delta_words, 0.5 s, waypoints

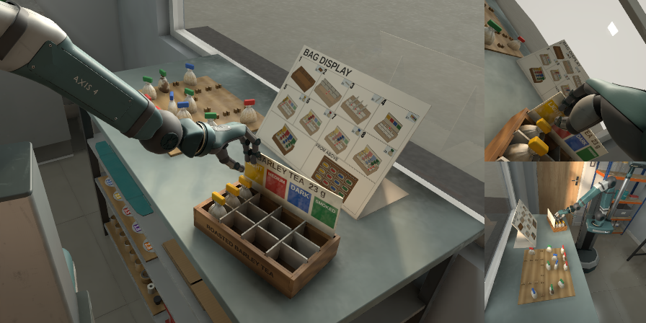R 29 501 714, 44 89 15, 62 -42 66, 13, tips 15 34 124, 21 61 125, 4 62 125. Base. Camera 642, 3 57 82, 100 -5 0

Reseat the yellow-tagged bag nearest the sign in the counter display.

R right 2 down 15 away 1 tipaway 0 open 2t500498500i500500500m500500500 B500500500
